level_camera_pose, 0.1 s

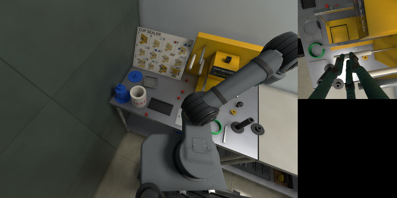R 536 639 443, -20 97 14, -16 -17 97, 19. Base. Head -1 60. Camera 842, 0 87 50, 100 0 0
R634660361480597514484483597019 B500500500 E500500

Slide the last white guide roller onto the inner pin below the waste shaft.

R632660356484596521473475593014
